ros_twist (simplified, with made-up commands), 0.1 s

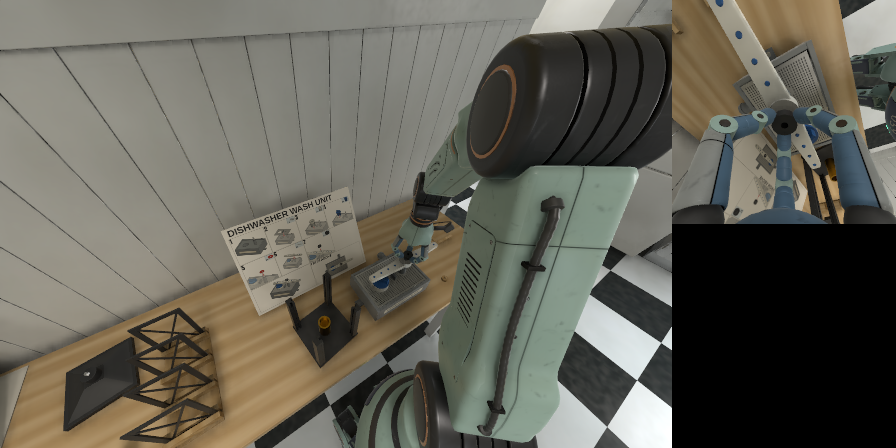R 297 -240 160, 0 -1 -100, -54 84 -1, 23, tips 0 -19 146, 17 10 146, -17 10 146. Base. Camera 42 169 724, 61 -35 -71, -50 -86 0

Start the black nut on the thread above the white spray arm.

twist: {linear: {x: 0.000, y: -0.001, z: -0.017}, angular: {x: 0.00, y: 0.00, z: 0.00}}
gripper: {position: 0.008}
thumb: {thumb_x: 0.000, thumb_y: 0.000, thumb_z: 0.000}
index: {index_x: 0.000, index_y: 0.000, index_z: 0.000}
middle: {middle_x: 0.000, middle_y: 0.000, middle_z: 0.000}
cmd_vel: {linear: {x: 0.000, y: 0.000}, angular: {z: 0.00}}
